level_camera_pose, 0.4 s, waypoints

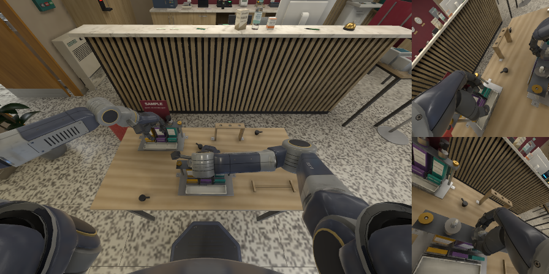R 1 569 296, -1 100 0, 22 1 97, 28, tips 15 25 125, 24 67 126, 6 69 126, -10 43 56, -22 41 51. L -218 477 389, 0 100 0, -57 0 -82, 41, tips 15 -19 124, 24 -75 126, 6 -75 126, -10 -40 66, -21 -39 59. Base. Head 0 52. Camera 720, 0 79 61, 100 0 0
R500642324499600500522501597028t500500500i500500500m500500500r500500500l500500500 L445619347500600500443500418041t500500500i500500500m500500500r500500500l500500500 B500500500 E500500

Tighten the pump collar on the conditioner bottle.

R500642324500600500525500597013t503523493i498488497m500488496 L446619347500600500443500418041t501501500r500499499
